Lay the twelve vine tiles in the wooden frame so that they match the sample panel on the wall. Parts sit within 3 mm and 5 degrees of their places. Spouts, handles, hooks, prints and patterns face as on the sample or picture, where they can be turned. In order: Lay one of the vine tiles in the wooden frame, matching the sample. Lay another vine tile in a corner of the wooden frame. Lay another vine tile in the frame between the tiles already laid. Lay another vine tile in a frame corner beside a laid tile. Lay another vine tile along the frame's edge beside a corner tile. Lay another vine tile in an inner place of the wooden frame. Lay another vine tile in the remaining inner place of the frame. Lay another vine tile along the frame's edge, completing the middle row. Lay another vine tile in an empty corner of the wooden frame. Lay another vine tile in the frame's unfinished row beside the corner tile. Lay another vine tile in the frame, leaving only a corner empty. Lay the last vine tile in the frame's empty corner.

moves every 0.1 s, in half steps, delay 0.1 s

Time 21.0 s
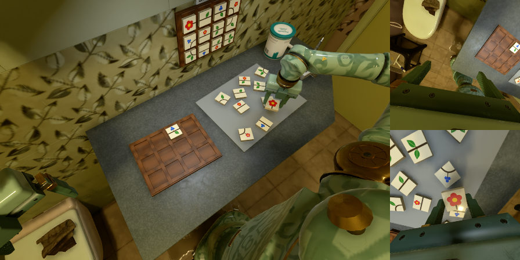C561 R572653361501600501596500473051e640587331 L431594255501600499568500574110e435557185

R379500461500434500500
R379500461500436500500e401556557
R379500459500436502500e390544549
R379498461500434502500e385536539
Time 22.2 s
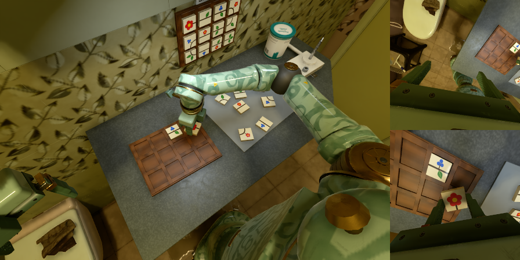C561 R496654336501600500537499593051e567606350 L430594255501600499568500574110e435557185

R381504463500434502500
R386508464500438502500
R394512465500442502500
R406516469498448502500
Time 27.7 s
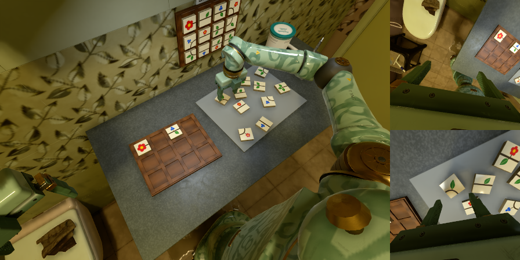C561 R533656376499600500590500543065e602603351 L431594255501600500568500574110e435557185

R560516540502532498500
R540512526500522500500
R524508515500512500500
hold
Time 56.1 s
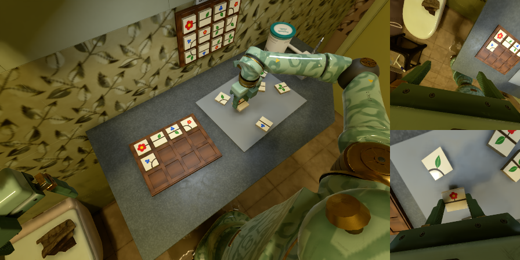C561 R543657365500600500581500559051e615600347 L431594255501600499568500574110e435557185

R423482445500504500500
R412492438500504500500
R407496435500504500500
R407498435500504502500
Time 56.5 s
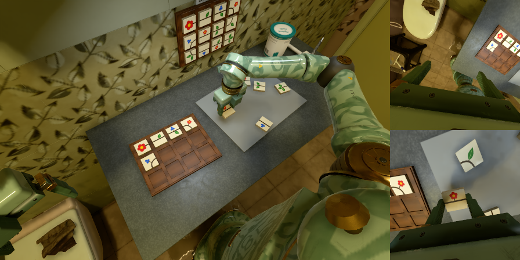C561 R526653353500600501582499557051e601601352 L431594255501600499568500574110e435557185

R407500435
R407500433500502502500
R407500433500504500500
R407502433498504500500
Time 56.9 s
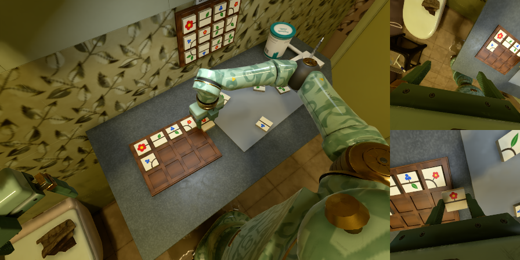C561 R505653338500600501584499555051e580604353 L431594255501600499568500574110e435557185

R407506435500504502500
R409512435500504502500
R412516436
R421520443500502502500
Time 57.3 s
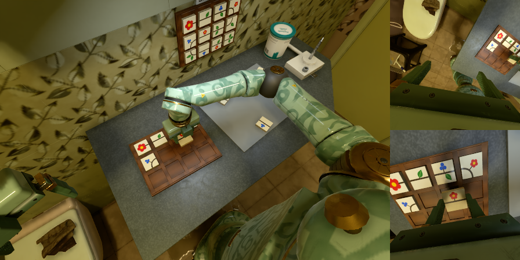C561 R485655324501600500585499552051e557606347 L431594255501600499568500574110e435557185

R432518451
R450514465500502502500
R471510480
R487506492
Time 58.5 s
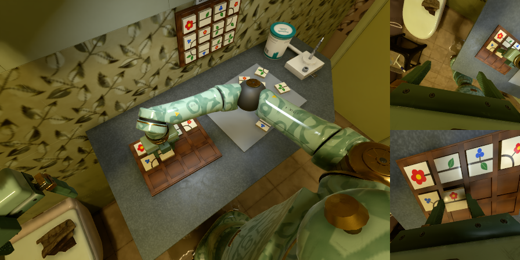C561 R471659313500600500586500551051e540609337 L430594255501600499568500574110e435557185

R502504502
R504510501
R504514501500502500500
R502514502
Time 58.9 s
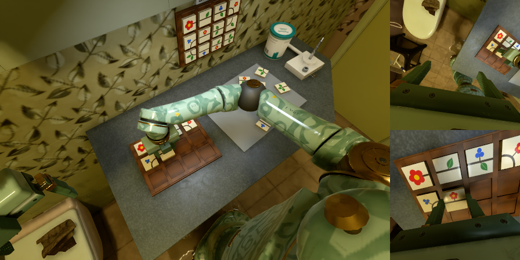C561 R471661314500600500586500551051e540609337 L430594255501600499568500574110e435557185

R500512500
R500512500
R502510500
R502506500
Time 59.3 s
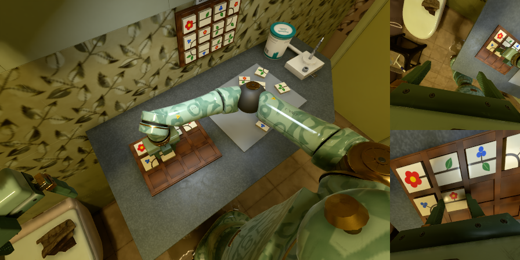C561 R471664314500600500587500550051e540611337 L430594255501600499568500574110e435557185

hold
hold
R502502500500500500503
hold
R500496500
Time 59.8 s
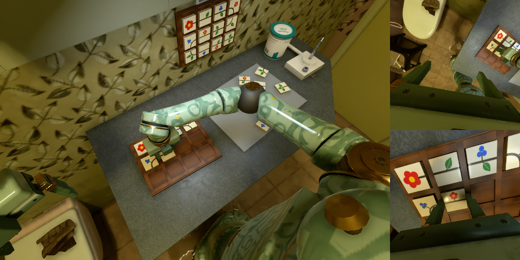C561 R471665314500600500587500550054e541612337 L430594255501600499568500574110e435557185

R500486498
R502476500
R504466501
R512460510500496500500
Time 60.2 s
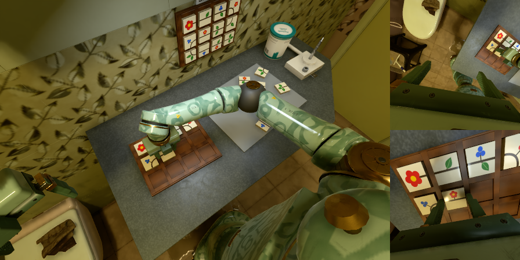C561 R471662314500600500587500550054e541610337 L430594255501600499568500574110e435557185

R525462521500492500500
R543472534500490500512
R560484548500488500500
R571492558500484498500e574496537
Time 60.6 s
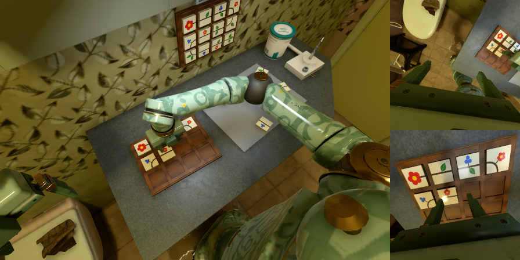C561 R477655319500600501584500554066e546605342 L430594255501600500568500574110e435557185

R583496567500480498500
R590498572500478498500
R594500573500478498500
R592500573500478498500
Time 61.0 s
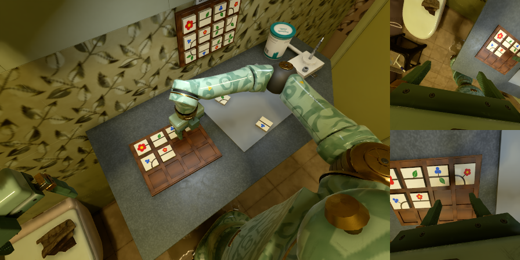C561 R494654333500600501575500566066e565604350 L430594255501600500568500574110e435557185

R592498575500478498500
R594498577500478500500
R596498575500478500500
R594500575500478498500
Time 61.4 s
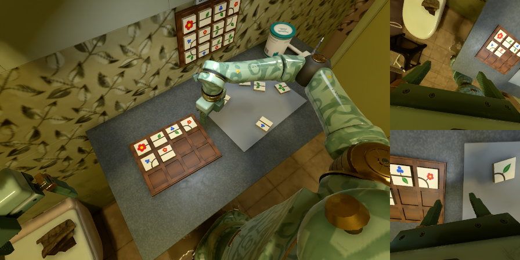C561 R514654350499600500563500578066e588601353 L430594255501600500568500574110e435557185

R592500575500478498500
R594500575500478498500
R594498575500476498500
R594500575502476500500
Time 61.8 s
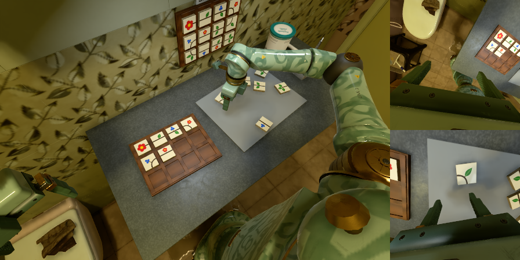C561 R535654367500600500549500587066e607598351 L430594255501600500568500574110e435557185

R592504575502478500500
R590510574500480498500
R585514568500480498500
R574518560502482500500
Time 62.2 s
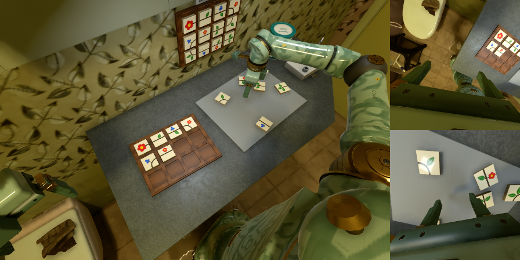C561 R555655384499600500533501594066e618597346 L431594255501600500568500574110e435557185

R564518551502484500500
R550516539500488498500
R532512526500492498500
R516506514
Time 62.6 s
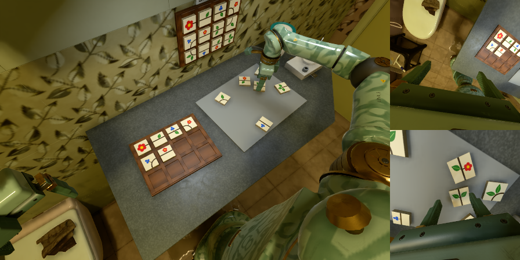C561 R569659395499600500522501598066e621597345 L431594255501600500568500574110e435557185

R507502503502498500500
hold
hold
R500498500
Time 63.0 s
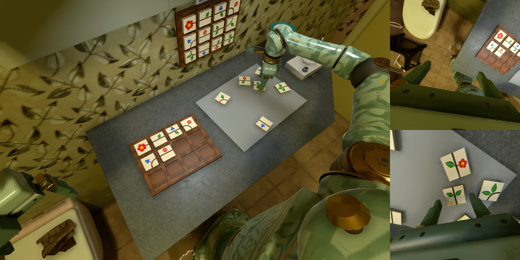C561 R571660397500600500519500598066e622597344 L431594255501600499568500574110e435557185

R500502500
R498508500
R498512498
R500514498
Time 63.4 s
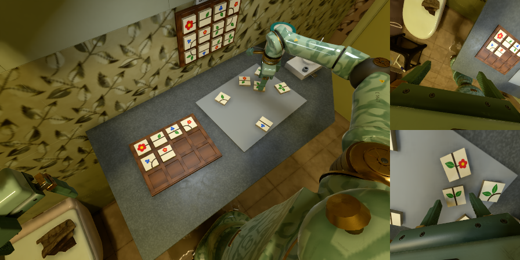C561 R571661397500600500520500598066e622597345 L431594255501600499568500574110e435557185

R500516498
R500516500
R500512500
R500508498
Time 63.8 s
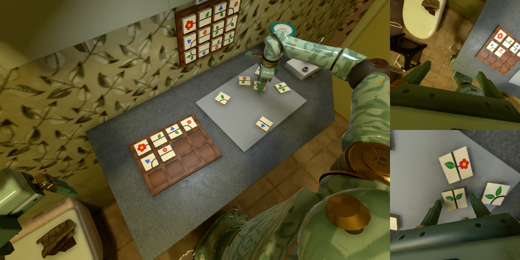C561 R571665397500600500520500598066e621598345 L431594255501600499568500574110e435557185

R500504498500500500483
R500502500
hold
R502500500500500500497
R502496500
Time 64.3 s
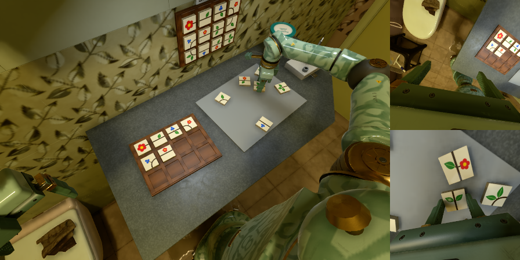C561 R571666397500600500520500598051e621598345 L431594255501600500568500574110e435557185

R500488500
R498476498
R495464495500498500500
R486458486500496500500
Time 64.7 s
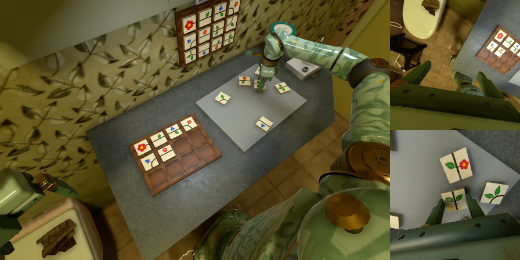C561 R570662397500600500519500598051e621598345 L431594255501600499568500574110e435557185

R470458474500494500500
R451464457500488500500
R433474441500484500500
R421486431500480500500
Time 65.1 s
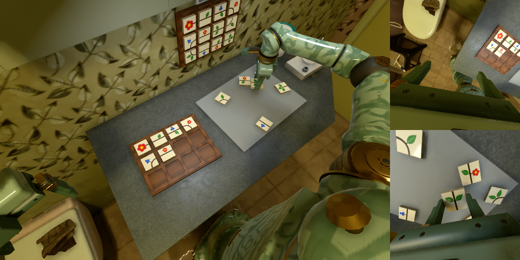C561 R562654390500600501512499599051e621596345 L431594255501600499568500574110e435557185

R410494422498478500500
R407500421498478500500e454500519
R405500419498478500500
R405498417498478502500
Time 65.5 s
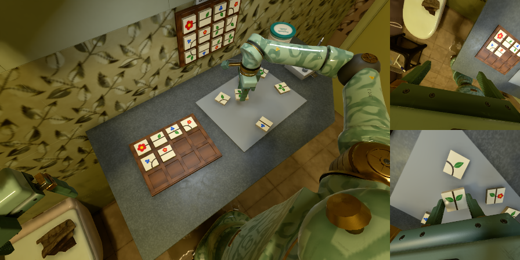C561 R543653373500600500496500600051e614597348 L431594255501600499568500574110e435557185

R405500417500476502500
R407500419500476500500
R407500419498478500500
R405500417498478502500
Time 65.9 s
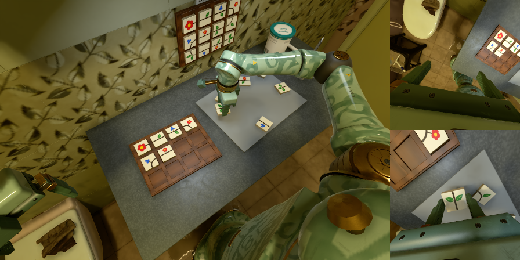C561 R522653354500600500478500598051e598598352 L431594255501600499568500574110e435557185

R405504417500478502500
R407510419500478500500
R409514420500478500500
R416518427498478502500
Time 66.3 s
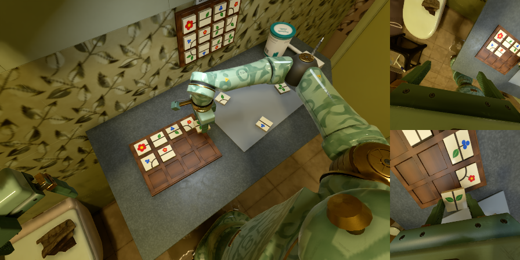C561 R501655336501600500462500593051e575600353 L431594255501600499568500574110e435557185

R428520438498482502500
R447516453500486502500
R465512469500490502500
R479506483
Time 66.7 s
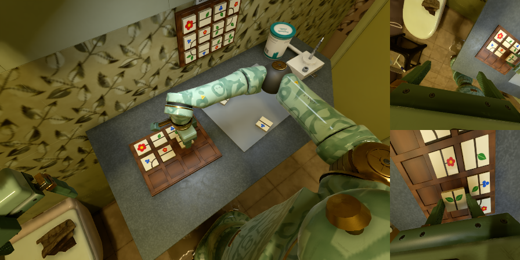C561 R487659324500600500450500587051e557602348 L430594255501600499568500574110e435557185

R493502493
hold
hold
hold
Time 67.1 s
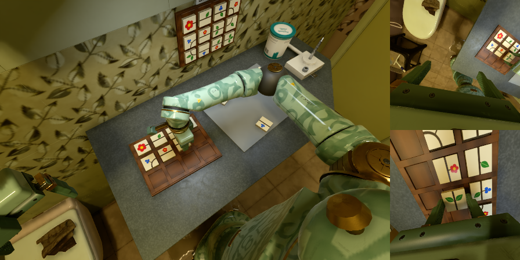C561 R485659322500600500450500586051e555603347 L431594255501600499568500574110e435557185

R500504498
R500508498
R500512500
R502514500
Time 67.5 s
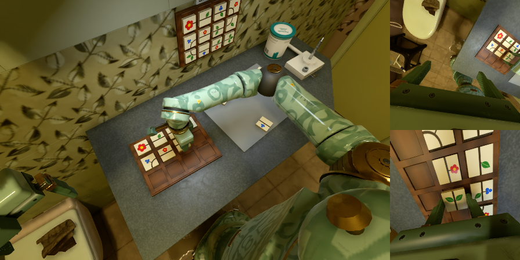C561 R485661322500600500450500586051e554603346 L430594255501600499568500574110e435557185

R502514498
R500512498
R500508500
R502506500
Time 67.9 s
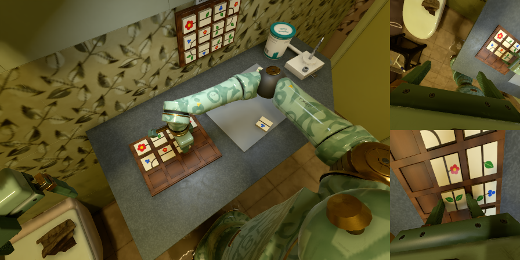C561 R485664322500600500450500586051e554605346 L431594255501600499568500574110e435557185

hold
hold
hold
R500500500500500500503
hold
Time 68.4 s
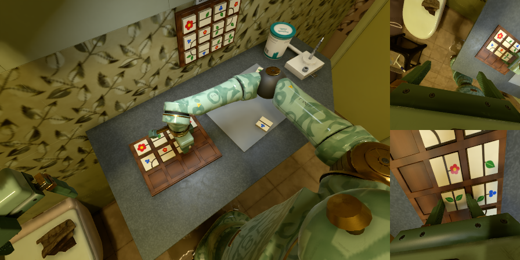C561 R485665322499600500450500586051e555606346 L431594255501600499568500574110e435557185

R500494500
R500486498
R502476500
R505466503500498500500
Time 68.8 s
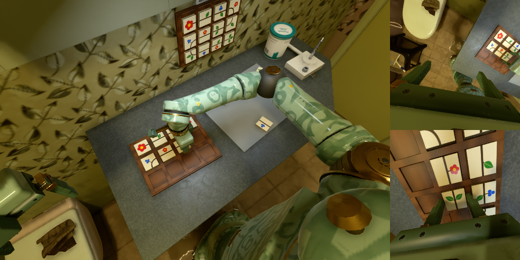C561 R485663322500600500450500586054e554605346 L431594255501600499568500574110e435557185

R515462518500496500500
R530462538500492500500
R547470558500488500512
R560482574500486498500
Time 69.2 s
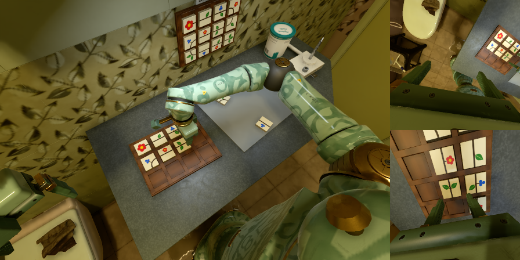C561 R490655328499600500446500584054e559600348 L430594255501600500568500574110e435557185

R565492583500484498500
R566496587500482500500
R568500587500482500500
R567504585500482498500
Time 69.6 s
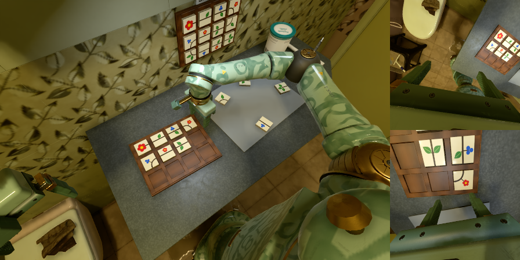C561 R504653347499600500435500576066e575596353 L431594255501600500568500574110e435557185

R567508585502482498500
R567516585502482500500
R567518585500484500500
R562518580500484498500
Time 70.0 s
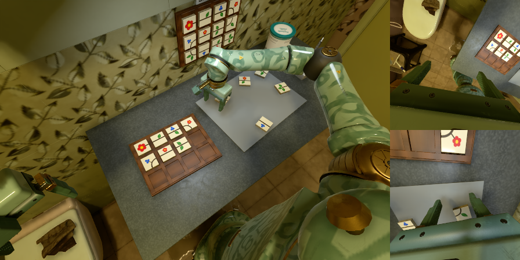C561 R518656366499600500425500567066e589595353 L430594255501600500568500574110e435557185

R550516563502486498500
R535512543502490500500
R520506525
hold
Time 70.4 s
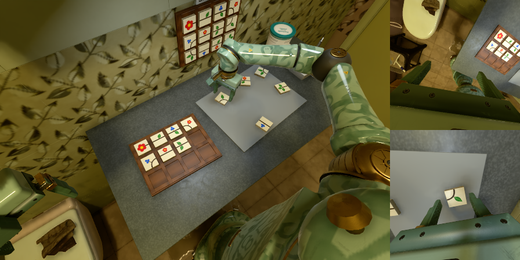C561 R527659378500600499420500560066e596596353 L431594255501600500568500574110e435557185

R502500502
hold
hold
R498504498
R497510496
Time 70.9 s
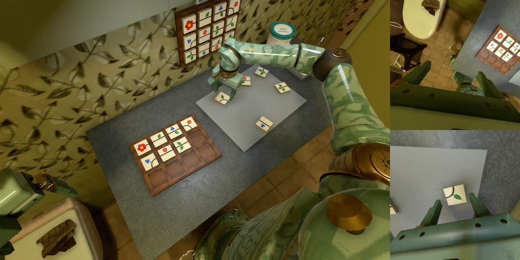C561 R528660379500600500420500560066e596596353 L431594255501600499568500574110e435557185

R497516496
R498518498
R500516500
R502514500
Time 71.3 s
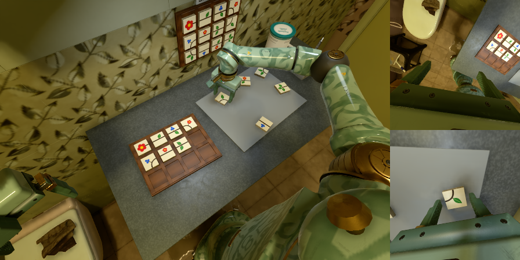C561 R528663379500600500420500560066e595597353 L431594255501600499568500574110e435557185

R502512500
R500508500500500500483
R500504498
hold
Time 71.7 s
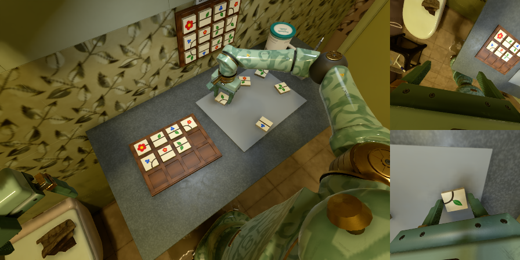C561 R528666379500600500420500560051e595598353 L431594255501600499568500574110e435557185

R500500500500500500497
R500498500
R500492500
R500482500
R499470496500502500500
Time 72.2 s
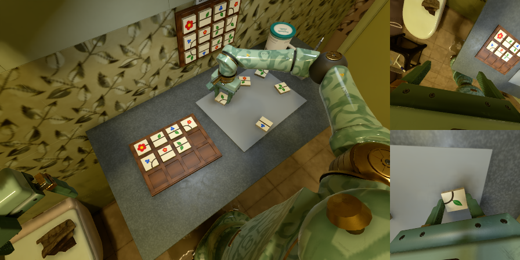C561 R528665379500600500420500560051e595598353 L431594255501600499568500574110e435557185

R497460492500506500500
R489458481500522500500
R481460466500540500500
R473470452500554500500
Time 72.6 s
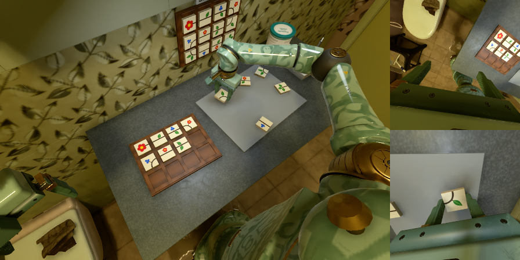C561 R526658377500600500425500566051e595595353 L431594255501600499568500574110e435557185

R467480442500566502500
R464492437500572502500
R462496433500576500500
R462498435500578500500
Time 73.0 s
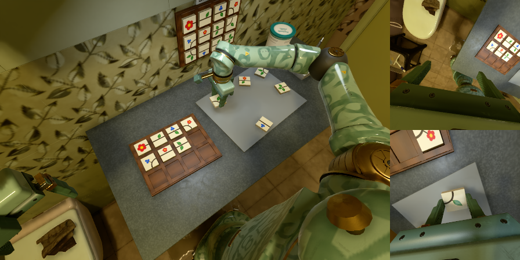C561 R520653365499600500464500593051e592596353 L431594255501600499568500574110e435557185

R462500433500578502500
R462504433500578502500
R462508435500578500500
R462512435500578500500
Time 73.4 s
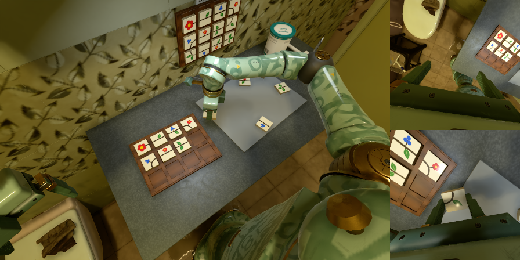C561 R511654350500600501522499598051e584599353 L431594255501600499568500574110e435557185

R464516435500576502500
R467518438500570502500
R472516448498560502500
R478514463498544502500
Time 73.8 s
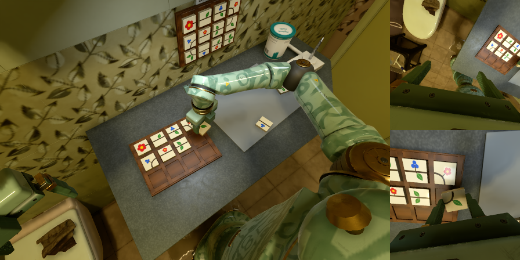C561 R503657336500600501571499570051e575605352 L431594255501600499568500574110e435557185

R486510476500528500500
R494504489500514500500
R499500496
hold
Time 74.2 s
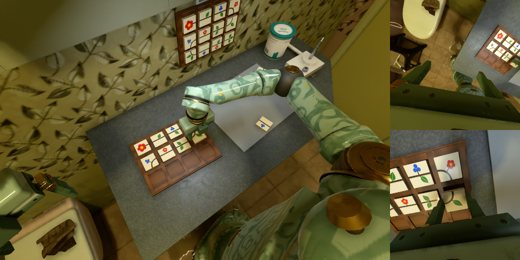C561 R500659330500600500586500552051e570609350 L431594255501600499568500574110e435557185

hold
R500504502
R501508504
R503512504
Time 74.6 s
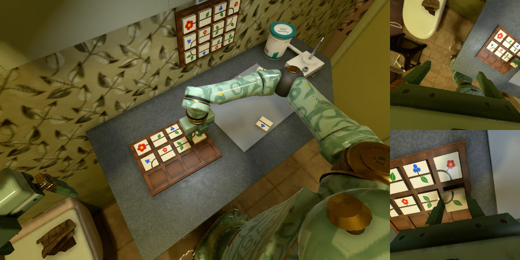C561 R500660331500600500586500551051e570609350 L431594255501600499568500574110e435557185

R503516504
R502516502e499518496
R500512500e502514498
R500508498
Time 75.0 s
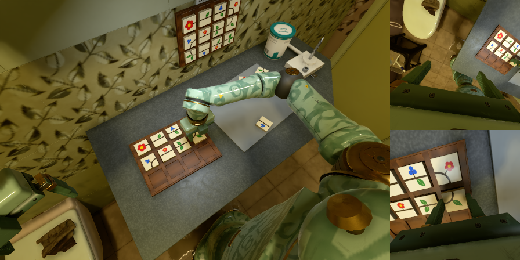C561 R500663331500600500586500551051e571612350 L431594255501600499568500574110e435557185

R500506498
hold
R502500500
hold
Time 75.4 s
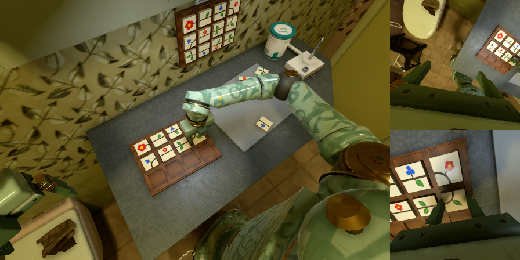C561 R500665331500600500586500551051e571613350 L431594255501600500568500574110e435557185

hold
R500500500500500500503
hold
R500498500
R500492500
R502482500
R504470501
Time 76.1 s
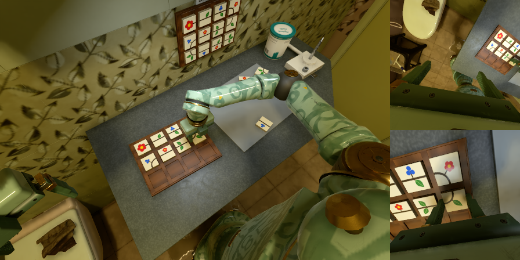C561 R500664331500600500586500551051e571612350 L431594255501600499568500574110e435557185

R507462505
R517460518500498500500
R531464534500494500512
R546476550500492498500
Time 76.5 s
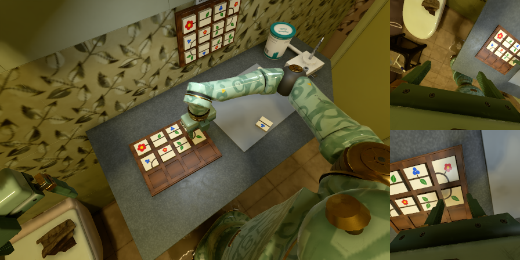C561 R502657333499600500585500552054e573608351 L430594255501600500568500574110e435557185

R560486564500490498500
R570494575500488500500
R577498582500488500500
R577500584502488500500
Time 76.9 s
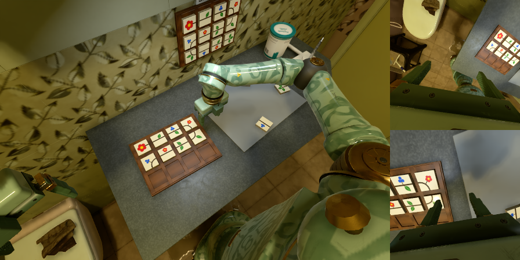C561 R514653347500600500581500558066e587603353 L430594255501600500568500574110e435557185

R579500585502488498500
R580498587500486498500
R580498587500486500500
R579500585500486500500
